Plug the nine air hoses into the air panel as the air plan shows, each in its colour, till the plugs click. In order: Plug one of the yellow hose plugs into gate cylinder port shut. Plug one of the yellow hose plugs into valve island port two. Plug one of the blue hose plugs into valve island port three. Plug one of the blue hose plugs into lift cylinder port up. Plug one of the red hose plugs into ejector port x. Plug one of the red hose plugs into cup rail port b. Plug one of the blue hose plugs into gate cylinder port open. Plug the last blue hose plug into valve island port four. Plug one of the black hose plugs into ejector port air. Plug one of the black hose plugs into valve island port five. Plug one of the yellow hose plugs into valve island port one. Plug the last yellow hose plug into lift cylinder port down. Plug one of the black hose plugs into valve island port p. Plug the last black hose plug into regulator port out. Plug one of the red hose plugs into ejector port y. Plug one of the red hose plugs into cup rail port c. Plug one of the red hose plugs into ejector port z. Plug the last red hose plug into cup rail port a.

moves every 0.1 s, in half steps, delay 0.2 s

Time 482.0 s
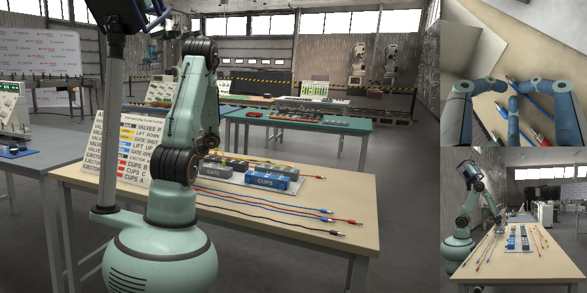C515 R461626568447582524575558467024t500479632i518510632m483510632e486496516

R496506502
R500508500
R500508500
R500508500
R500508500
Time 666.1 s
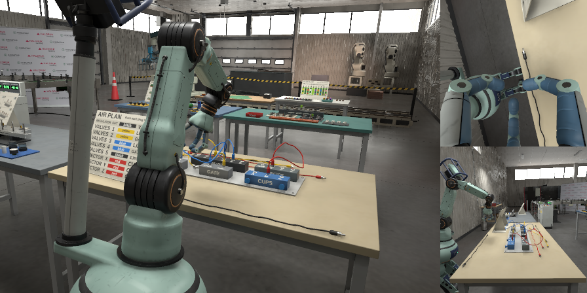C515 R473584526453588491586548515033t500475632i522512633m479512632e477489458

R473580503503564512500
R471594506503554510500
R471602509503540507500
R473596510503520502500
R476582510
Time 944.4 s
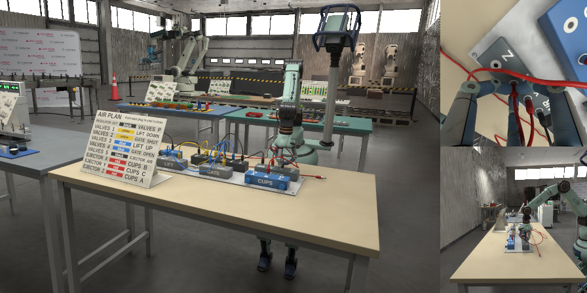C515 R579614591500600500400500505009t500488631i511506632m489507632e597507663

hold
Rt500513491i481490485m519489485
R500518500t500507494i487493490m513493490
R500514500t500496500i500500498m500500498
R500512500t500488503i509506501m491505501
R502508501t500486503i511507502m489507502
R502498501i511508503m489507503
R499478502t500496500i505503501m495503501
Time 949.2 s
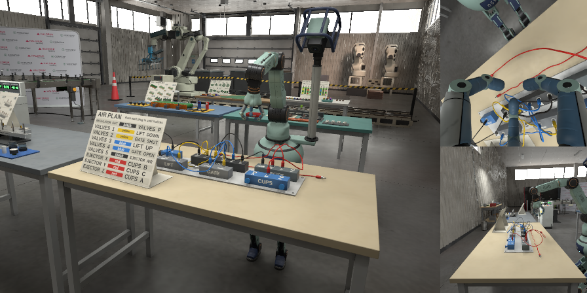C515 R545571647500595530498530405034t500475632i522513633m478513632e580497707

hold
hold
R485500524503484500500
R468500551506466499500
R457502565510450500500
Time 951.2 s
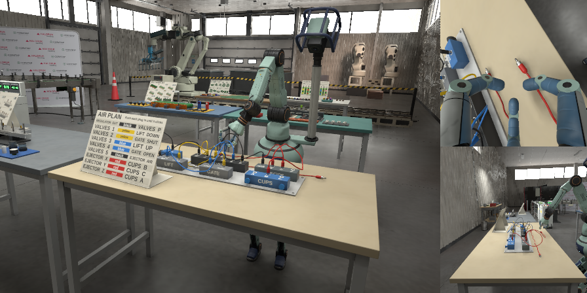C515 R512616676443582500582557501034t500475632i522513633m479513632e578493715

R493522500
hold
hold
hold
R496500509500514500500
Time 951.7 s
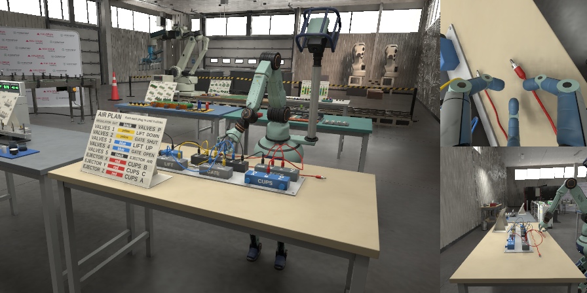C515 R510622676443582500582557500034t500475632i522513633m479513632e574496711

R494500518500528500500
R495500521500532500500
R496500519502528501500
R497500510503516500500
R500500503501506498500
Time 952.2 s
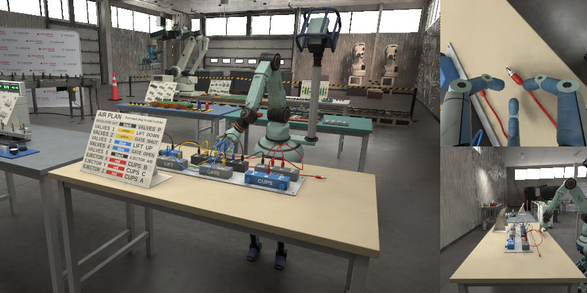C515 R509622680444582512580558483034t500475632i522513633m479513632e573497709

hold
hold
Rt500504500i497498500m503498500
R497504500t500503499i495497498m505497498
R493506503t500503500i497498500m503498500
R492506501499502502500t500504498i494496497m506496497
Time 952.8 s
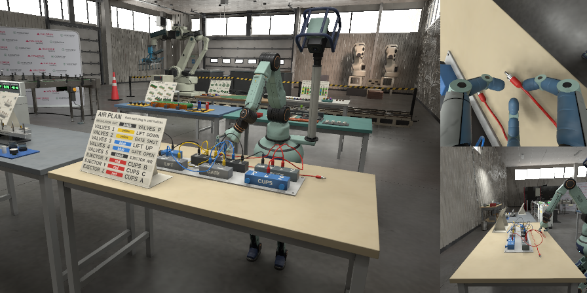C515 R509622681444582514580557481031t500477632i521512633m480512632e573498709

R493506503t500501501i500500501m499500501
R493508503t500503499i495497498m505497498
R493508503t500498502i502502502m498502502
R493508503500502500500t500499501
R493506503t500498501
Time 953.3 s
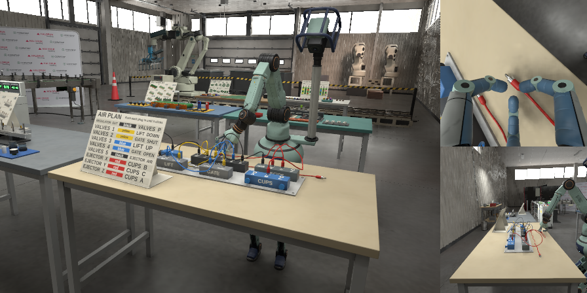C515 R507624681444582514579558480021t500481632i516509631m484509631e571499707

R493506503
R494508501i501500500m499500500
R497510500500502500500
R499510502
R500510500
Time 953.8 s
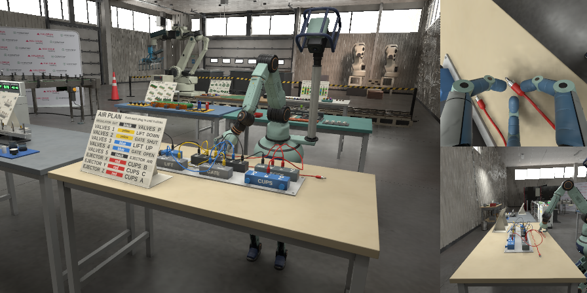C515 R505626682444582514579558479026t500479633i518511633m482511633e569501706

R500510500
R500510500
R500510500
R500500500
hold
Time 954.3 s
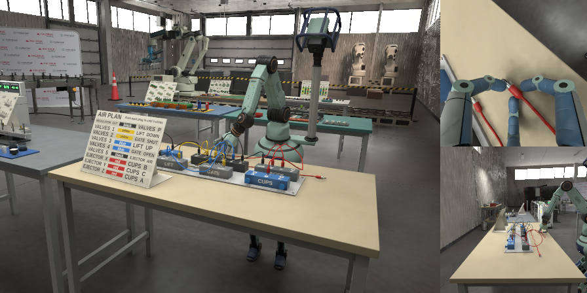C515 R505629682444582515579558479026t500479633i518510632m482510632e568502705

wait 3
Ri500501500
Rt500503500i498500500m502499500
Rt500505500i496498500m504498500
Rt500505500
Rt500504500i496498500m504498500
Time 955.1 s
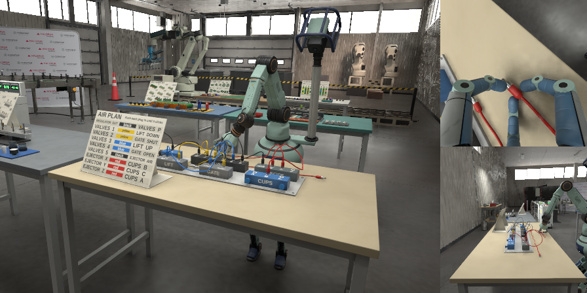C515 R505628682444582515579558479023t500481633i517510632m483509632e568502705

Rt500504500i496498500m504498500
Rt500504500i496498500m504498500
Rt500504500i500501500m500501500
Rt500500499i497499498m502499498
R500502500t500502498i495497496m505497496
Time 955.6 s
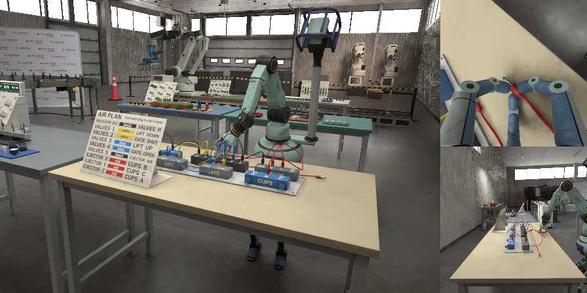C515 R505628682444582515579558479013t500486633i513508633m487508633e568502705

Rt500502497i494496495m507496495
Rt500504498i493496496m508496496
R500502500t500505497i492496495m508496495
Rt500503499i491497495
R500502500m508497495
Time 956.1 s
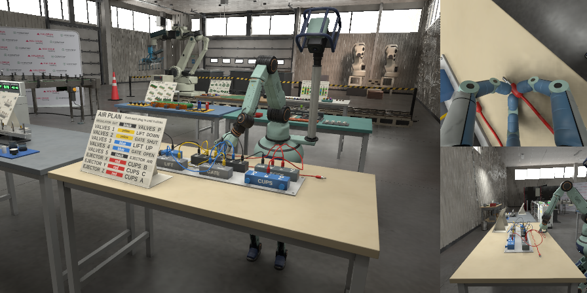C515 R505629682444582515579558479012t500488631i514507633m487506632e568502705

hold
Rt500501501i490497494m509498495
R500504500
hold
R500502500
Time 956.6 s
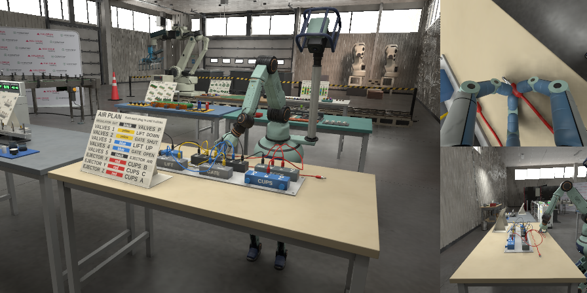C515 R505629682444582515579558479011t500489630i513507633m487506632e568502705

hold
Rt500500501i490497493m510499494
hold
hold
Rt500499502i490498493
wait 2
R507490497
R516476495
R530456492
R540442489
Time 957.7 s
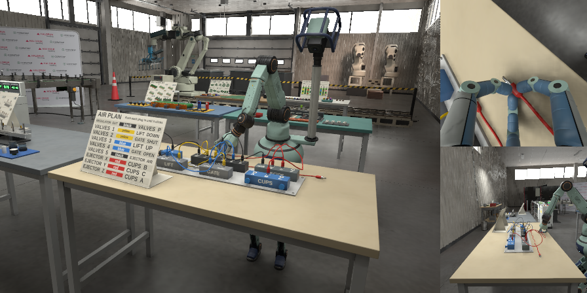C515 R506627681444582515579558479011t500488631i513506633m487506632e570500706

R549426486
R558414485i489498493m511500494
R563410484
R565406483
R565406483501504496500
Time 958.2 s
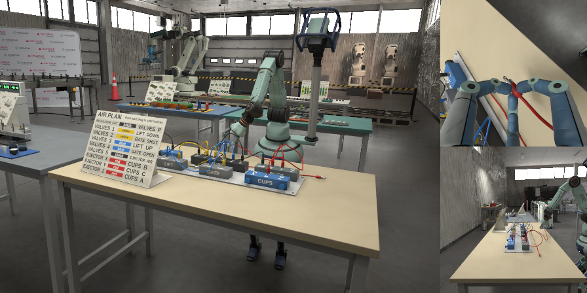C515 R519608678444581514579558479011t500488631i513507633m487506633e584490720

R563408481499510492500
R563412474495522484500
R568416468490532476500
R573426457487540471500
R576436446483546468500
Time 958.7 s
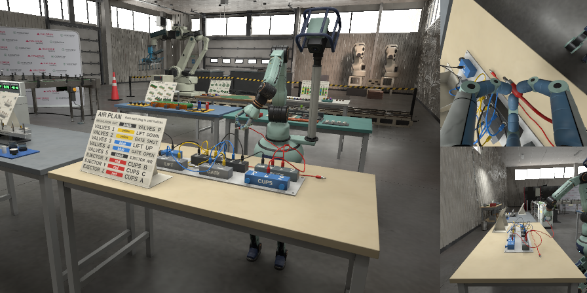C515 R537584672453586517580551468011t500488632i513507633m487507633e592486733

R573454440481548469500
R573470434478548469500m510498493
R570484430474548471500
R568492431472548474500
R569498429468550477500
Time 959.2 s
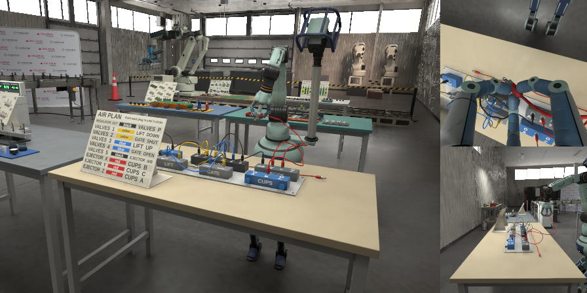C515 R559571657485598514568520430011t500488632i513506633m487507633e591486729

R568500426466550478500
R568500426464550481500
R571502426463550486500
R574502425463548490500
R578502420462548495500
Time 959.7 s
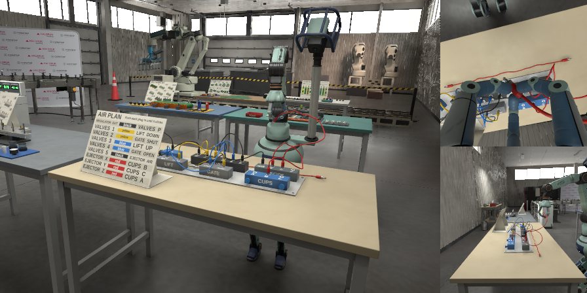C515 R578570637504599486530485406012t500488632i513506633m487507633e592486729

R576502422465544497500i489499493
R574500425468538497500
R565500434474528498500
R552500449480520500500
R530502470489512502500
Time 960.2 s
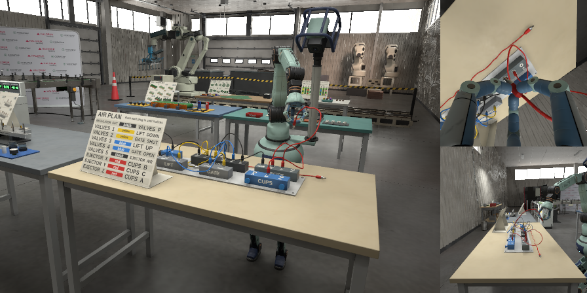C515 R598570616495590457492456410012t500488632i513507633m487507633e594487724

R510500490496504499500
R501500498498500499500
R497500500
hold
hold
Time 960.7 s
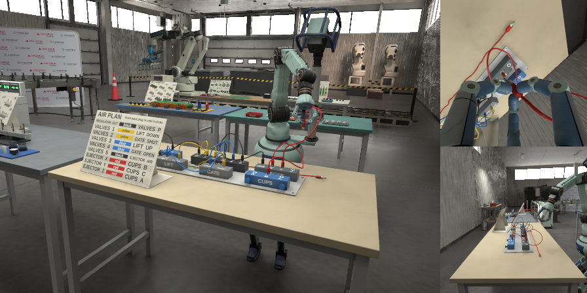C515 R603570610491587451486451414012t500488632i513507633m487507633e595488722

B501500500
B508498500
B521494500
B535490499
B546486499
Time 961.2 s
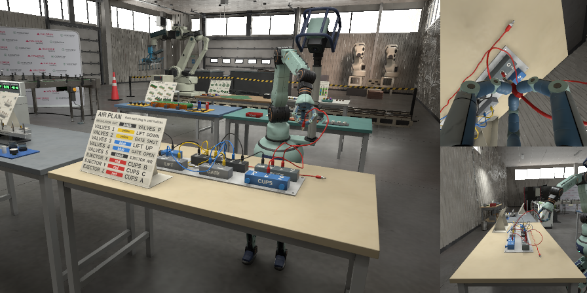C515 R602570609491587451486450415012t500488632i513506633m487507633e592488719

B554484499
B555484500
B553484500
B546486499
B535490499
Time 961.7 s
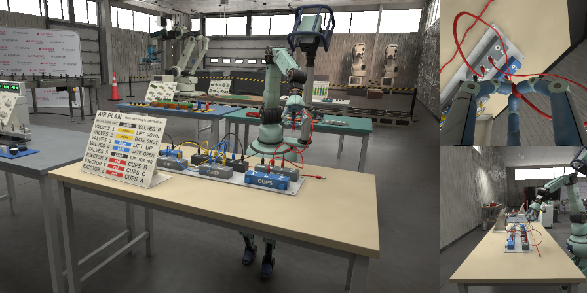C515 R583570587491587451485450414011t500488632i513506633m487507633e573488697

B521494500
R506498505
hold
hold
hold
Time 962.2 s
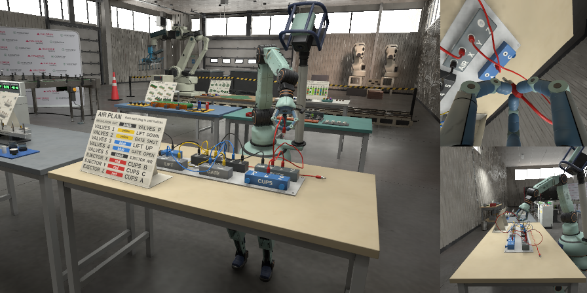C515 R574570577492587451485451414011t500488632i513506632m487507633e566488689

hold
hold
hold
hold
hold
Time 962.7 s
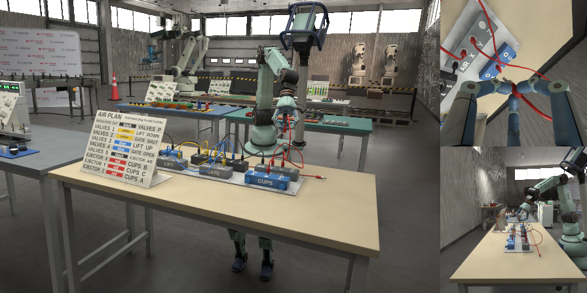C515 R575570577491587451485450414011t500488632i513507632m487507633e566488689

R494506474497506500500
R488514445492512501500
R488540432485518504500
R487566436481524506500
R490586453480526508500
